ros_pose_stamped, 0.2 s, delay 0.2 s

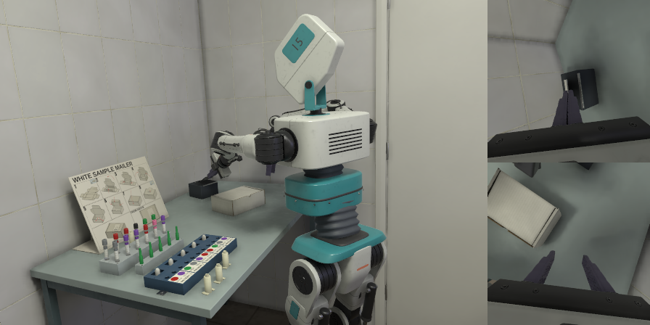R 566 -168 137, 9 12 -99, 58 -81 -5, 70. L 805 52 122, 85 -1 -53, -52 -10 -85, 0. Base. Camera -904 989 559, 81 -55 -19, -57 -82 -6
right_pose: {position: {x: 0.5659, y: -0.1678, z: 0.1374}, orientation: {x: -0.950, y: -0.305, z: -0.059, w: 0.044}}
right_gripper: {position: 0.0695}
left_pose: {position: {x: 0.8050, y: 0.0521, z: 0.1220}, orientation: {x: -0.648, y: 0.586, z: -0.364, w: 0.323}}
left_gripper: {position: 0.0003}
base: {forward: 0.0000, left: 0.0000, turn_left: 0.000}

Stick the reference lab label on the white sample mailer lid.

right_pose: {position: {x: 0.5663, y: -0.1676, z: 0.1368}, orientation: {x: -0.950, y: -0.305, z: -0.059, w: 0.044}}
left_pose: {position: {x: 0.8128, y: 0.0522, z: 0.1665}, orientation: {x: -0.646, y: 0.587, z: -0.365, w: 0.323}}
left_gripper: {position: 0.0004}
base: {forward: -0.0001, left: 0.0000, turn_left: 0.000}
